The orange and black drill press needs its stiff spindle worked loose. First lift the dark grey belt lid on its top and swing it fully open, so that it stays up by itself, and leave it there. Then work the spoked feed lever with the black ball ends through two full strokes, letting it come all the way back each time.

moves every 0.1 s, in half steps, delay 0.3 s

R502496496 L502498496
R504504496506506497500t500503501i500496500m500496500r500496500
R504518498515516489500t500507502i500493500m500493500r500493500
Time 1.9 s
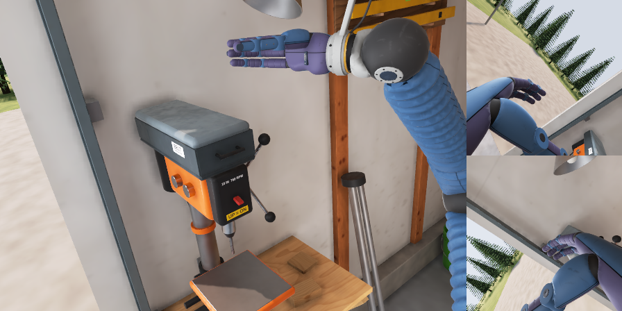C523 R500513396401489492491511599116t515473639i523611642m506611642r489611637e618612416 L458524251501501600600490499116t515527639i523389642m506389642r489389637e441617133

R504530500526526480500t500509502i500490500m500490500r500490500
R504538502535534471500t500510501i500490500m500490500r500490500
R504542502539536465500t500508503i500490500m500490500r500490500
R500542502541536461500t500509501i500490500m500490500r500490500
R500540504544536460500t500511500i500490500m500489500r500490500
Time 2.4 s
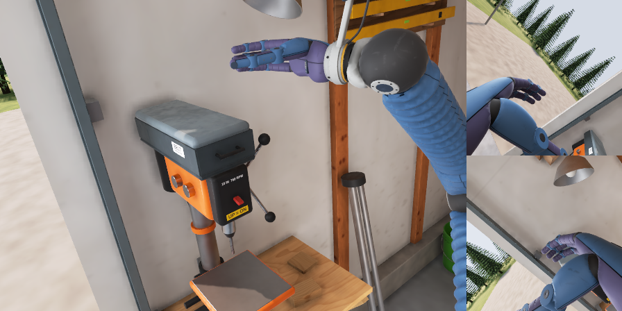C523 R500519397400500505505498600105t515482641i523601642m506602642r489602637e620611415 L458524251501501600600490499116t515527639i523389642m506389642r489389637e441617133

R497540506544536458500t500512500i500490500m500489500r500489500
R497540506542534457500t500504500i500490500m500489500r500489500
R497540506542530455500t500503500i500489500m500490500r500489500
R497540508544528456500i500489500m500490500r500490500
R495542510544528456500t500506499i500489500m500490500r500490500
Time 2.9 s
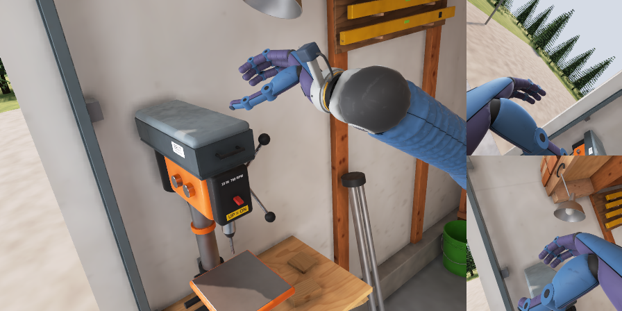C523 R500532401412525541527455585072t515498643i523584642m506584642r490585637e626603407 L458524251501501600600490499116t515527639i523389642m506389642r489389637e441617133

R495544512544526456500t500506501i500494500m500490500r500494500e523476466
R493546513544524454500t500508501i500495500m500495500r500495500
R495548516544522454500t500509501i500496500m500496500r500496500
R494552520544518456500t500510501
R495562532539510463500i500499500m500499500e528524500
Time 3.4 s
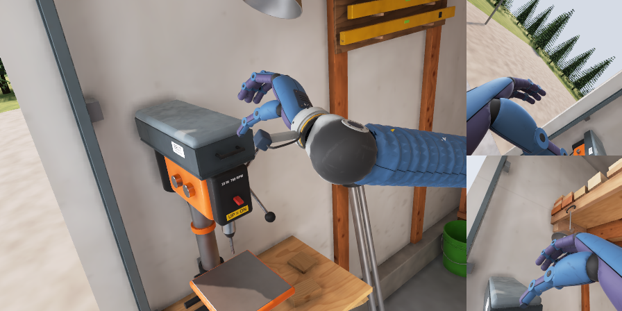C523 R499544407439532573519417553051t515502643i523569642m506568642r490570637e632596399 L458524251501501600600490499116t515527639i523389642m506389642r489389637e441617133

R496576546532502473500t500509501i499494498m500497499e530554521
R499584558523490484500t500501500i500499500m501500500e532592543
R498590570512480495500t500502499i500501500m500501500e531622555
R498576564504480500500t500506500i500499500m500499500e526610544 L504496498
R498556550500486502500t500502500i500501500m500501500e518576526
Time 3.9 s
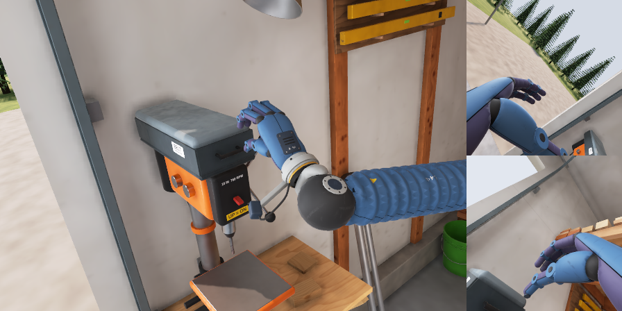C523 R498561416456520588493402519032t515516645i522563641m506564642r490567637e639600397 L458524251501501600600490499116t515527639i523389642m506389642r489389637e441617134

R498528524500492502500
R498508504m500501500
hold
hold
hold
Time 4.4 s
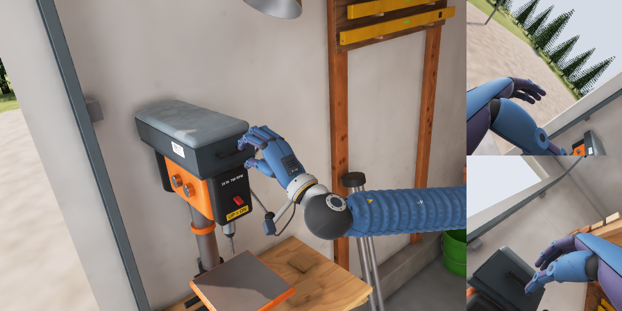C523 R497577430445517582491401514032t515518644i523565642m506566642r490567637e645623406 L458524252501501600600490499116t515527639i523389642m506389642r489389637e441617133

hold
hold
R504494496
R506492495
R506492495
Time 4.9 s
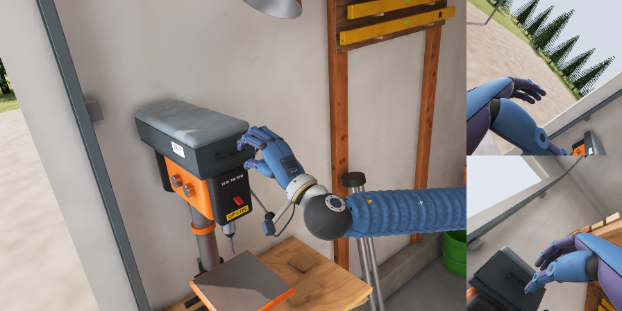C523 R497576430445517582491402515032t515518644i523565642m506566642r490567637e645623406 L458524251501501600600490499116t515527639i523389642m506389642r489389637e441617133

hold
hold
hold
R484502517t500501500m500499500r500499500
R465506533t500505500i500496500m500495500r500495500
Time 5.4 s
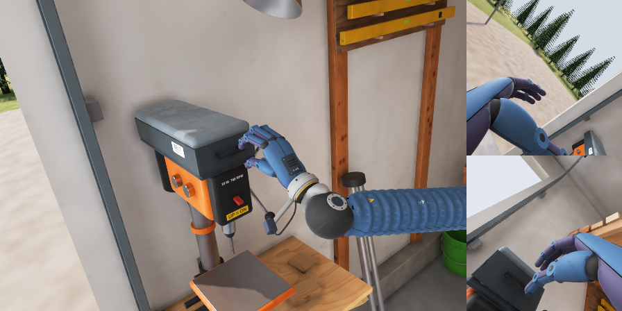C523 R497576429445517582491401514032t515518644i523565642m506566642r490567637e646623406 L458524251501501600600490499116t515527639i523389642m506389642r489389637e441617133

R456510544e463508531
R462510543t500505500i500496500m500495500r500495500
R475504532t500505500i500496500m500495500r500495500
R486500519t500505500i500496500m500495500r500495500
R497496508t500505499i500496500m500495500r500495500
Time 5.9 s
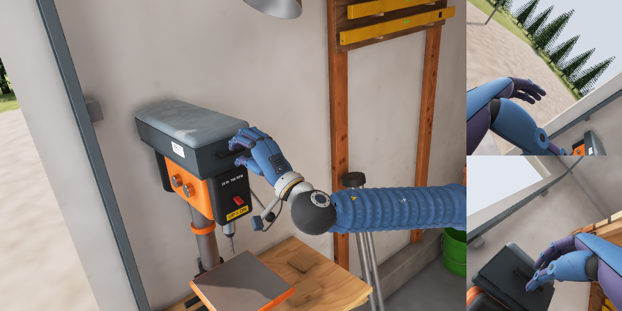C523 R490578437445518582490402515024t515522644i523561642m506561642r490562637e640624410 L458524251501501600599490499116t515527639i523389642m506389642r489389637e441617133

R500496500t500504499i500496500m500495500r500495500
Rt499499500i500496500m500495500r500495500
Ri500496500m500495500r500495500
Ri500496500m500500499r500499500
Ri500496500m500501499r500501500
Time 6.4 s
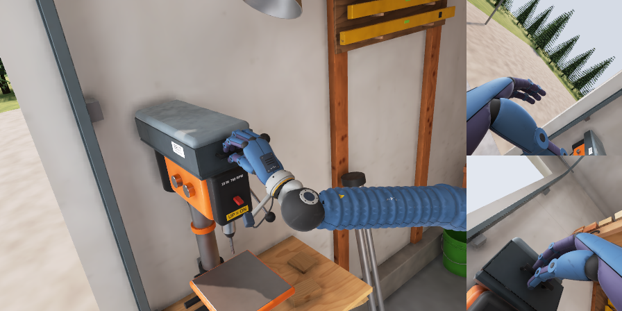C523 R487579441445517582491402515011t515528644i523555642m506553642r490554638e637626413 L458524251501501600600490499116t515527639i523389642m506389642r489389637e441617133

Ri500498500
R500492496505498494500t501515500i499494497m500494498r500497499
R497486494509498485500t502529497i497487493m499491496r500496498
R491474489518500473500t503540494i496483491m499489496r500495498e513450471
R483460483527500462500i497485492m499492496e514422453
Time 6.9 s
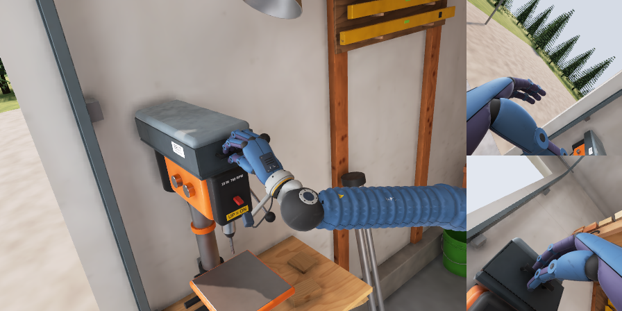C523 R487579442445517582490402514011t514526644i523551642m506553642r490553638e636626413 L458524251501501600600490499116t515527639i523389642m506389642r489389637e441617133

R474452476534500451500t504540494m500494497r500498499e513398437
R468452471537500447500r500498499e509386422
R463456469539498445500e501384418
R461462466539498445500e489410437
R459470466537498445500e482436458 L502498498
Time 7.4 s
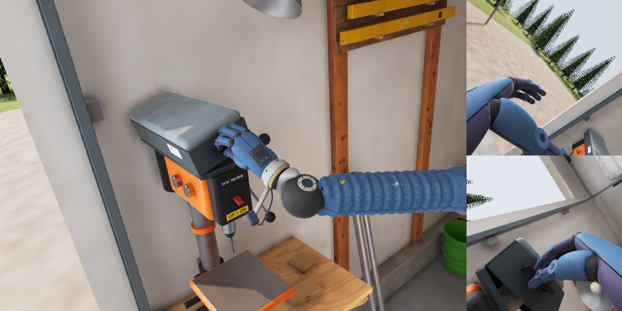C523 R483573439451517586459409494007t513527645i522549641m506549641r489549636e640611404 L458524251501501600600490499116t515527639i523389642m506389642r489389637e441618133

R457478466537498445500e475444466
R457486466537498445500e471438459
R457490464537498445500e466430451
R457496466535498447500e465428445
R461500468532498453500t506538494i498486493m500492496e463430441
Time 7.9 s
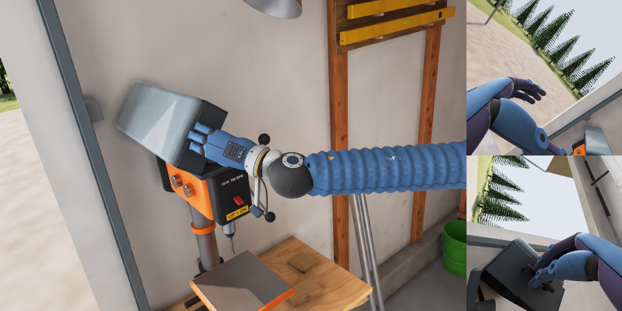C523 R473567432458510590422445469006t513528645i522549641m506549641r489550636e637587388 L458524251501501600600490499116t515527639i523389642m506389642r489389637e441617133

R468502473527498462500e468446449
R480500480518500473500e477466470
R489498489509500485500e485484487
Re492494499
hold
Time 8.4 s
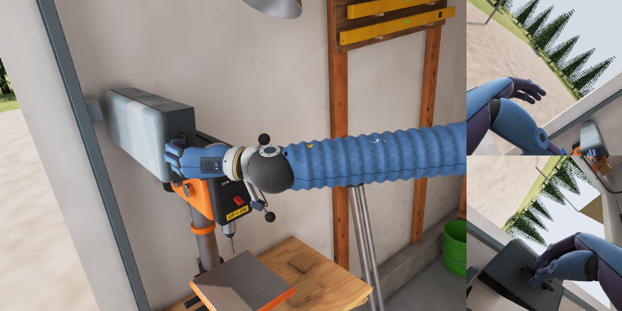C523 R464568426460501592409491460006t514528645i523549641m507549642r489551637e628570374 L458524251501501600600490499116t515527639i523389642m506389642r489389637e441617133

hold
R497494490t503529496i497490495m499494497e502514518
R501494488498498504500t501510499i499496498m500498499r500499500e507526533
R512494477495498506500t500500501i501500500m500501500r500501500e517536536
R529494466491498507500t500501501i501501500e531546537
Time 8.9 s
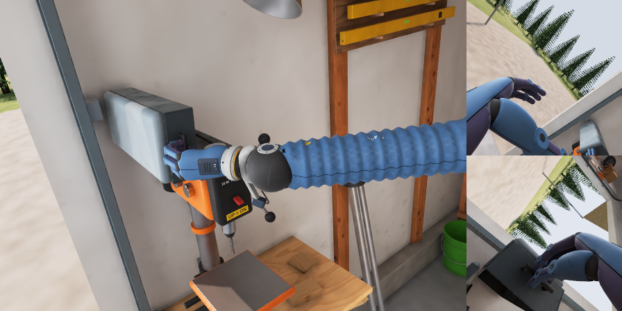C523 R464568426460501592408496460006t515527645i523549641m507549641r489549636e627568372 L459524251501501600600490499116t515527639i523389642m506389642r489389637e441617133

R559494471479496514500t500500501r500502500e553582559
R583494491466494523500t500498500i500503500m500502500r500503500e565622584
R591498516455494528500t500493499i500509500m500510500r500509501e557654605
R586502532451492530500t500490499i499513501m500513501r500512501e547644586 L506496503
R575504541449492530500t500488499i499513501m500514501r500512501e543620556
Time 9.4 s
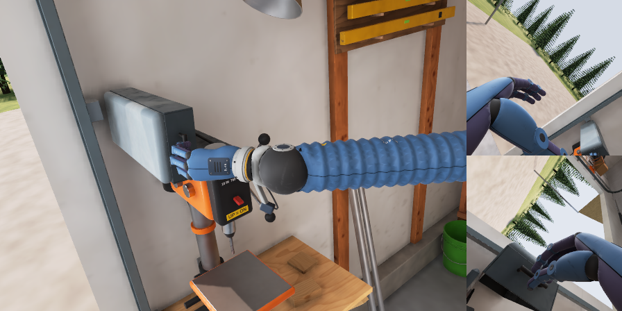C523 R470568421457507590410484459009t515526646i524550641m506550642r489551636e634579381 L457524250501500600599490499116t515527639i523389642m506389642r489389637e441617133

R569500540449492532500t500488499i500512500m500512500r500512500e541602534
R565500538447492532500t500488499i500511500m500511500r500512500 L499500490
R567498540447492532500t500490499i500510500m500510500r500511500
R566500546449492532500t500494499
R564502550449492532500t500498500
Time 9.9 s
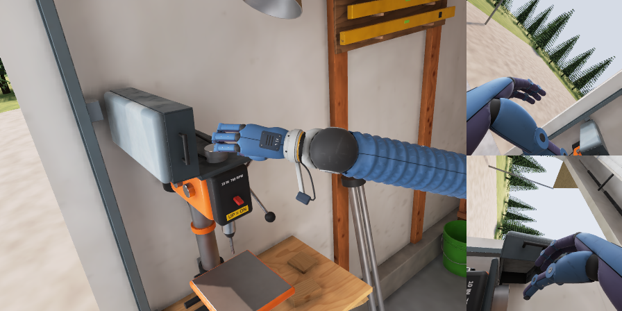C523 R490571430445532577423444469043t515511644i523569642m506569642r489569637e647613399 L458524252501501600600490499116t515527639i523389642m506389642r489389637e441617133

R561504556447492534500t500501500
R559506557447492534500t500502500
R557508557447492532500t500502500
R555508557449492530500
R555510561449492530500e523554492
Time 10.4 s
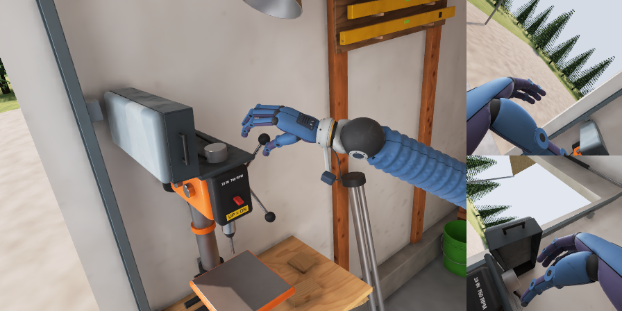C523 R505573442428544553446416498058t515504644i523577642m506577642r489578637e655636403 L458524251501501600600490499116t515527639i523389642m506389642r489389637e441617133

R553512565451492532500e519548492
R546516570453494530500e512548497
R536520573458494526500e502540504
R517518560466494519500e495526508
R502514542479496512500e493514507
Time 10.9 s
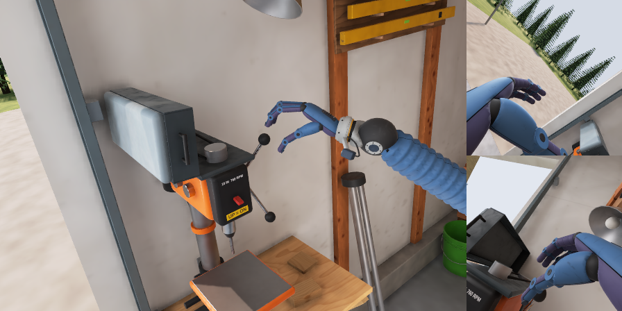C523 R518576458412540526470411535057t515505644i523577642m506577642r489578637e660651402 L458524251501501600600490499116t515527639i523389642m506389642r489389637e441618133

R496506520489500507500e494504505
Re500500500
hold
hold
hold
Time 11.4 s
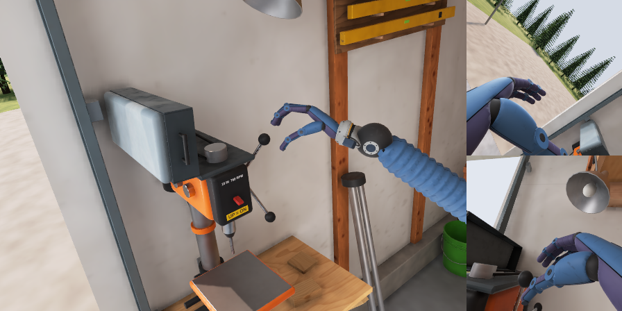C523 R520581470406532514480418554057t515505644i523577642m506577642r489578637e660658404 L458524251501501600600490499116t515527639i523389642m506389642r489389637e441618133

hold
hold
R499496494
R497496492
hold
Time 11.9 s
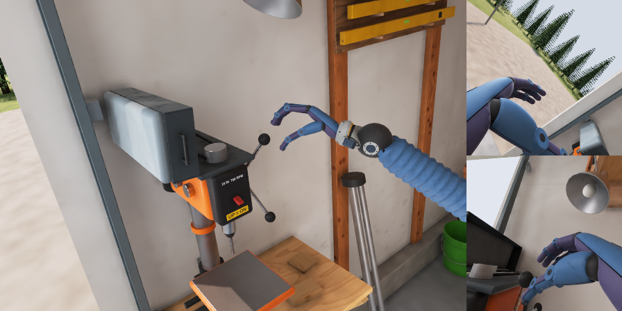C523 R520580469406532515481418554057t515505644i523577642m506577642r489578637e660657404 L458524251501501600600490499116t515527639i523389642m506389642r489389637e441617133

hold
hold
hold
R484502503t500503500i500497500m500497500r500497500
R465510505500500502500t500506501i500494500m500493500r500494500
R455512506t500509501i500491500m500490500r500491500
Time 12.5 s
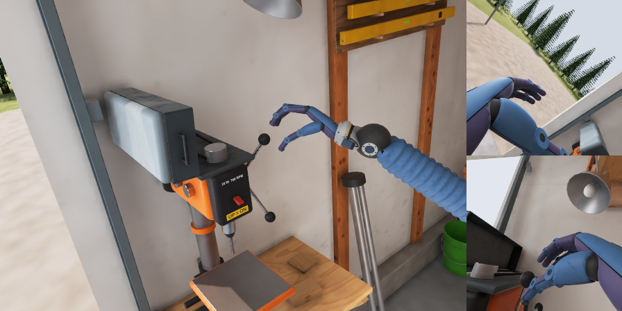C523 R519581469406532515481418554057t515505644i523577642m506577642r489578637e660657404 L458524251501501600600490499116t515527639i523389642m506389642r489389637e441617133

R459510505t500510501i500490500m500490500r500490500 L500498496
R470506501t500511500i500490500m500490500r500489500
R482504498t500510500i500495500m500494500r500495500
Rt500502500i500499499m500499499r500496500
R494504495502500502500t501508501i499496498m499497498
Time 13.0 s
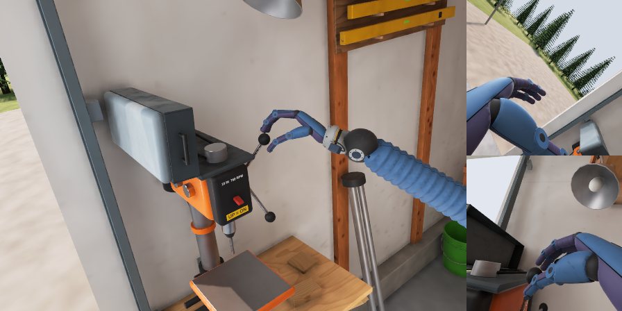C523 R511583471406531515481418554037t515515645i523567642m506567642r489568638e657654406 L458524251501501600600490499116t515527639i523389642m506389642r489389637e441617133

R501512486508500505500t501515501i498491497m499494497
R508522475513500509500t501516501i498490497
R515532469517500512500m500492497e528544480
R517542465519498512500t501513500i499489497
R517546465519498512500
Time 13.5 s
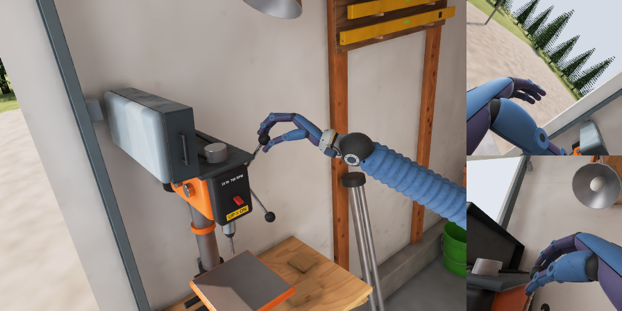C523 R510585470406529516483416552031t515520645i523566642m506566643r489561638e657654406 L459524251501501600600490499116t515527639i523389642m506389642r489389637e441617133

R515548467519498514500t502512500
R510552473521498514500
R508558477521498514500
R508560477521500512500
R508570479525500514500
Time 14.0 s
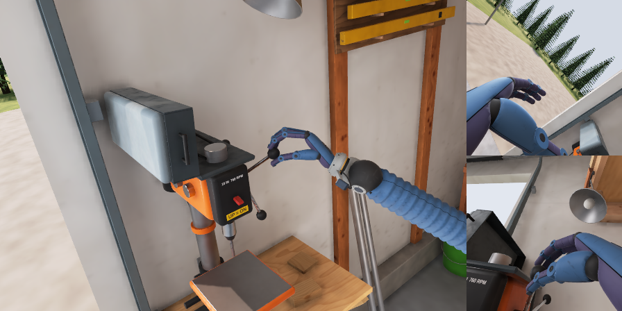C523 R515594463403514519494407537031t513520645i524565642m506567642r489560638e660676404 L459524251501501600600490499116t515527639i523389642m506389642r489389637e441617133

R503594486532498519500
R499614494540498526500t504513500e493592469
R489624509542498528500e484576479
R478624526542498528500e468556499
R466616543544498526500e450536524
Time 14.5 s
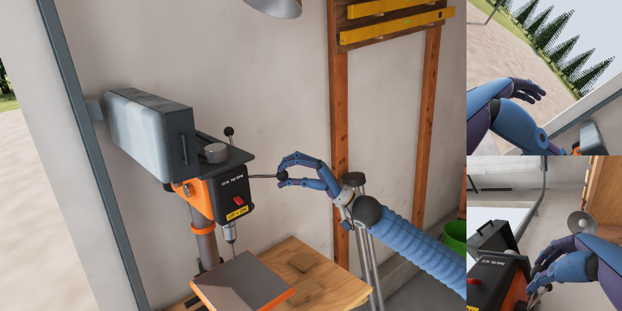C523 R519610457402494520509401514031t513520645i524565642m506567642r489560638e656705400 L459524251501501600600490499116t515527639i523389642m506389642r489389637e441617133

R455608556544498526500e430522546
R448594568544498528500t505513500i497488496e410506564
R441576575542498526500e395490577
R441556577538498523500
R448536568532500519500
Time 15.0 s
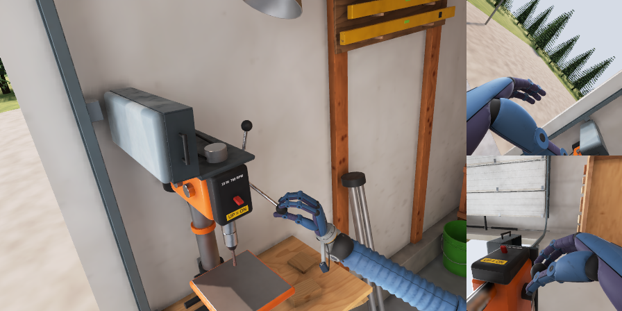C523 R514639464408462510534409475031t513520645i525566642m506567642r489560638e646720401 L459524251501501600600490499116t515527639i523389642m506389642r489389637e441617133

R461516551523500514500
R475504532513502509500
R489496513506502505500
hold
Rt503511501i497485496
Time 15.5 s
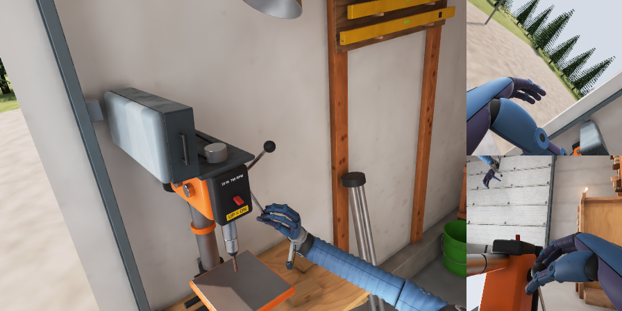C523 R502653481418444493552431450032t514520645i524567642m506567642r489560638e622714419 L458524252501501600599490499116t515527639i523389642m506389642r489389637e441618133

L500498500
hold
R501490492494500495500
R512486477487500491500
R528474452477502486500e564538453
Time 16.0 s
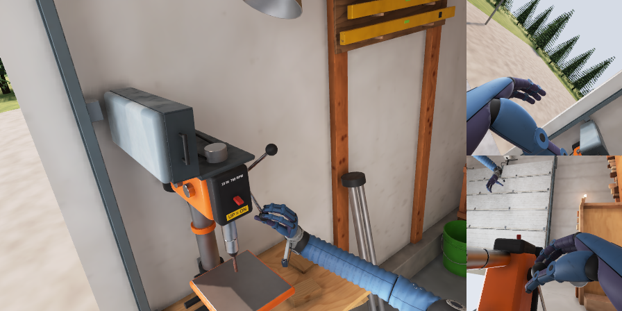C523 R501653482419442491553434447030t516522646i524568642m506567643r489560638e619713421 L458524251501501600600490499116t515527639i523389642m506389642r489389637e441617133

R544458430468502479500
R553438418460502474500
R553420416458502474500t501513500i497488497m501494498
R545406426458502474500
R535398439456500474500e568486452
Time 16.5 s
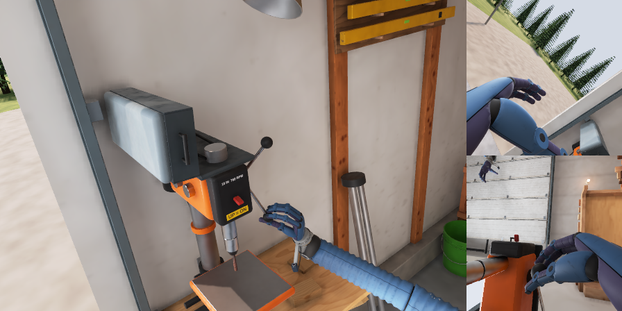C523 R506650475413450499546422457030t516521646i524566642m505566642r489560638e631718412 L458524252501501600600490499116t515527639i523389642m506389642r489389637e441618133

R526390454456500474500t497511499i499486495m501494497e553472470
R519384466458502474500e537456489
R510380479460502472500t494510499e523438510
R501376494460502472500e514414525
R491384509460502474500
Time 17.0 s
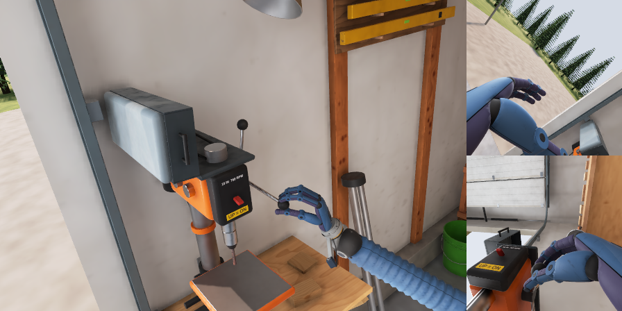C523 R517629459404476515523403492029t520522646i522567643m506566643r489560638e654716397 L459524251501501600600490499116t515527639i523389642m506389642r489389637e441617133

R482394523464504477500t493511500i498488496e501382534
R477404534466504479500e480394540
R470414542466502479500e462410547
R468428547470502479500t493510499i499490496m500491496
R470442546473502482500
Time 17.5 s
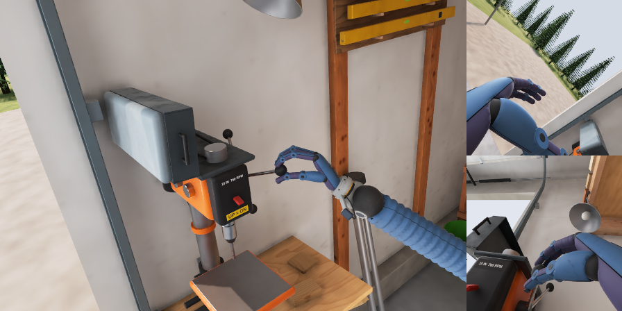C523 R517601459402507519498404527029t519521645i523565642m506567643r489560638e660688402 L459524251501501600600490499116t515527639i523389642m506389642r489389637e441617133

R474458540479502486500t492510500
R481474529487502493500
R493492511496502498500
R507510493508502505500t491510499i499491497
R520530474519502514500
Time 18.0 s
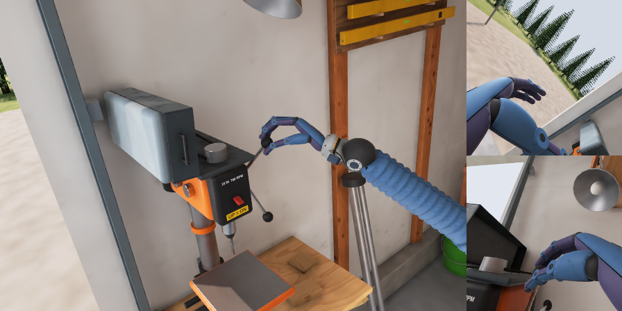C523 R510585469405529515482416552028t518522645i522564642m506567643r489560638e650668412 L458524251501501600600490499116t515527639i523389642m506389642r489389637e441617133

R532556459530500521500e552572456
R536578453536500523500
R532590459536498525500
R525594468536498525500
R516606481538498525500
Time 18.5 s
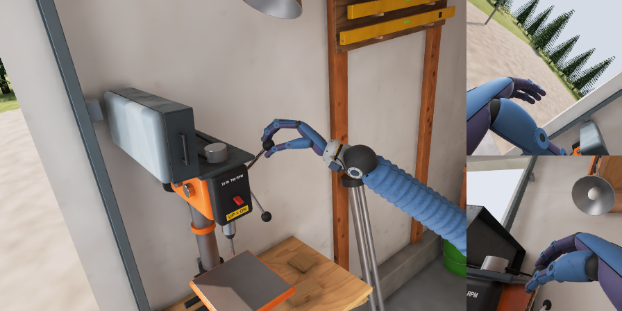C523 R512589465404521518488411544029t516522645i522564642m506568643r489560638e655674409 L458524251501501600600490499116t515527639i523389642m506389642r489389637e441617133

R509616491540498526500i499493498e518576455
R501622506542498526500t503514500m499492498e515546465
R492622521542498526500e499532486
R481620536542498526500e475526510
R470612550540498526500t501512500i498490497m499490497e453520532
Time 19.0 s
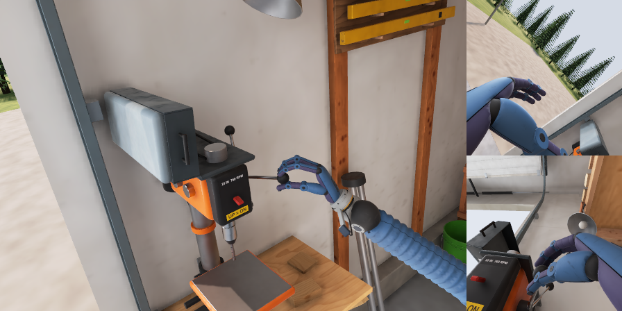C523 R518612456402491520511401511030t512521645i523563641m507568643r489560638e657707399 L458524251501501600600490499116t515527639i523389642m506389642r489389637e441617134

R463598561540498526500e433510550
R456586568540498524500e416500565
R454566572536498523500e408488570
R454550572532498521500e401478572
R460532563529500517500t500513500m501492497e410472562
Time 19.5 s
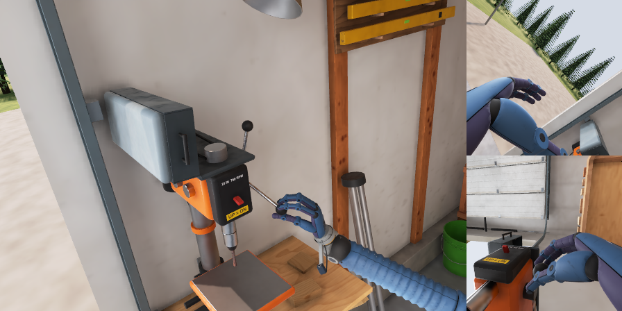C523 R513640464408461509535410474030t514522645i524566642m506568643r489560638e648715403 L458524251501501600600490499116t515527639i523389642m506389642r489389637e441617134

R467518553523500514500
R479506538515500509500
R490500523508502505500
R506492499496502498500
R522484474485502491500
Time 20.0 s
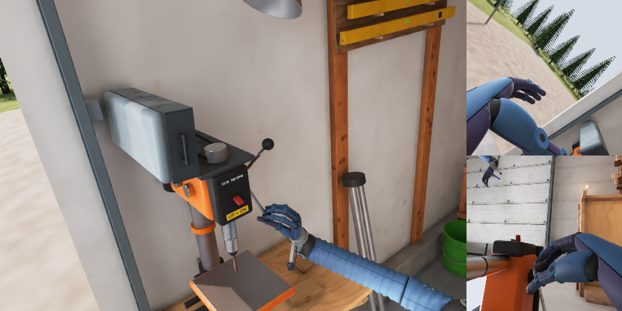C523 R502652480417444494551429451031t512521645i524566642m507568643r489560638e625710419 L458524251501501600600490499116t515527639i523389642m506389642r489389637e441617133

R541468445473502484500
R557450427464502477500e607538425
R561428419456502472500e614528418
R557412423454502472500e607508421
R548396434454502472500e586490437
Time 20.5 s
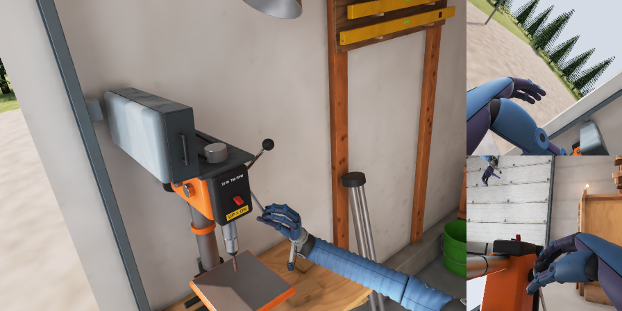C523 R504651477415447497548425454031t512521645i524566642m507568643r489560638e630711416 L458524251501501600600490499116t515527639i523389642m506389642r489389637e441617133

R539386447456500472500t497510499i498486495e568476454
R527380462456500472500t494509499i498487495e546464476
R518376475456502472500e526454496
R507372493456502472500e508436519
R497372510458502472500t492508500i498485495
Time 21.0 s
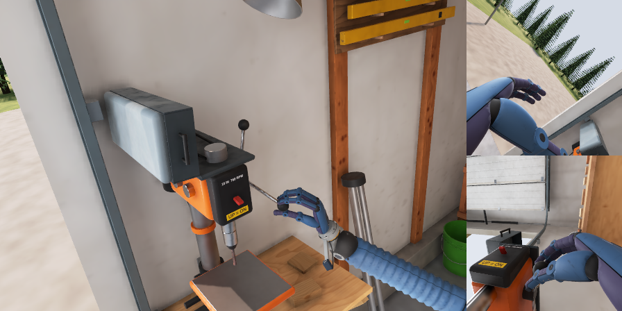C523 R516631460405474514525404489028t517525646i523568643m506567644r489560638e655712398 L458524251501501600600490499116t515527639i523389642m506389642r489389637e441617133

R486380527458502472500
R477390538460504474500t491509499e472394550
R472404548462504477500e445416559
R469420556466502479500t492510499i499489496e437436559
R474444550473502484500e444452547
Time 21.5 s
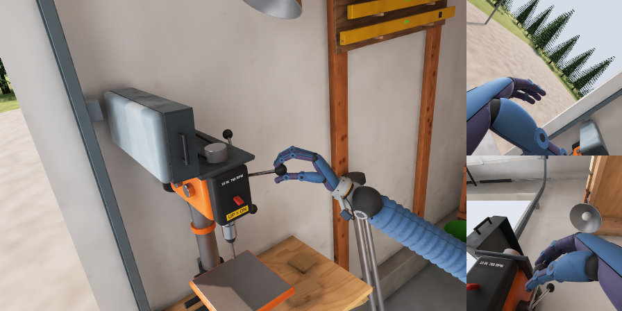C523 R516601459402507519498404527028t516523646i523565643m506568644r489560638e660688402 L458524251501501600600490499116t515527639i523389642m506389642r489389637e441617133

R481464536483502488500
R492484521t492510499i499491497m500491496r500497499
hold
hold
Rt492513499i499493497r501500500
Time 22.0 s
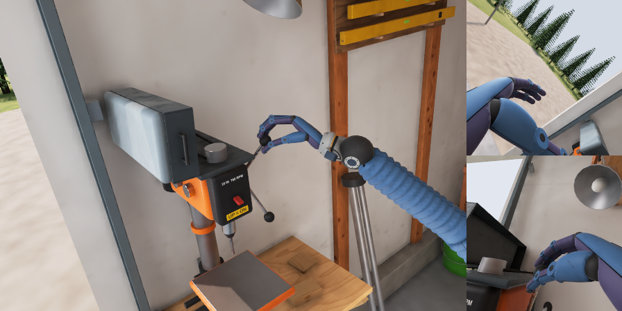C523 R509585469406530515482417553028t514523645i523564642m506568644r489560638e647671415 L458524251501501600599490499116t515527639i523389642m506389642r489389637e441617134

hold
Rt496507500i499496499m500496498r501500500
R503498506t500501500i500499500m500499500r499500500
R506498505t500499500i500501500m500501500
R510496503r499501500
R518492500t498500500i500501500m500501500
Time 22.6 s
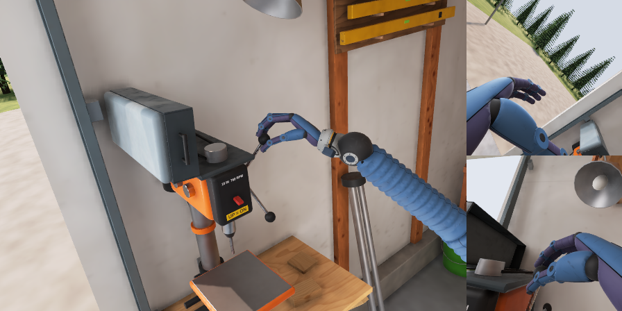C523 R509584470406531515482418554029t514521645i523562642m506567643r490559637e646670415 L458524251501501600600490499116t515527639i523389642m506389642r489389637e441617134

R533486495t498500500m500501500r500502500
R554480485t498497500i499503499m500505500r500505500
R577474473t500491499i499508499m500507499r500511500
R596468460t501488499i500511500m500508499r501516500
R604468453t501487498i500511501m500508499r501513500e541526465
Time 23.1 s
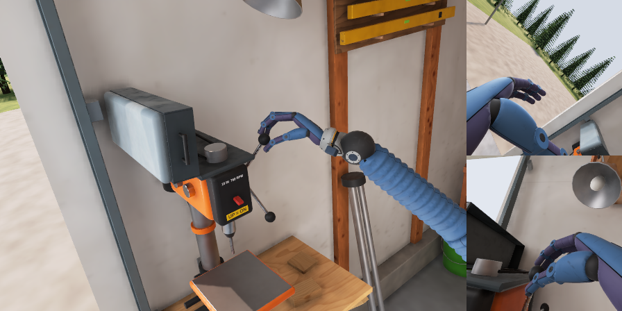C523 R512584471406531515482417553034t514518645i524566643m506569644r489560637e647671414 L458524252501501600599490499116t515527639i523389642m506389642r489389637e441617134

R596472452t501488498i500510500m500509499r500513500
R578478457t501490498i500509500m500508499r500510500
R555484469i500506500r500507500
R527492484
hold
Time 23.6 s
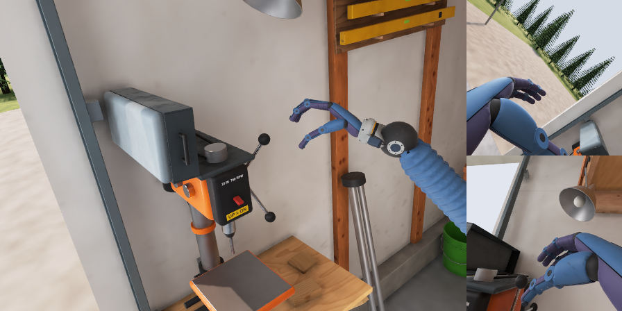C523 R534577462406530515482417553064t514502643i523580642m506582642r490580637e657675406 L458524251501500600600490499116t515527639i523389642m506389642r489389637e441617133

hold
hold
hold
hold
R503494494
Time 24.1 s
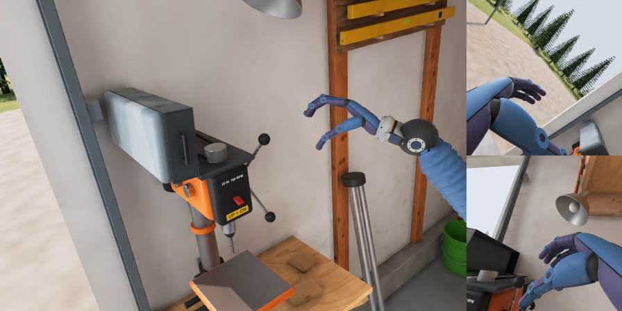C523 R541576458406530515482417553075t515496642i523586642m507586642r489587637e660677403 L458524251501501600600490499116t515527639i523389642m506389642r489389637e441617133

R501494492
hold
hold
hold
hold
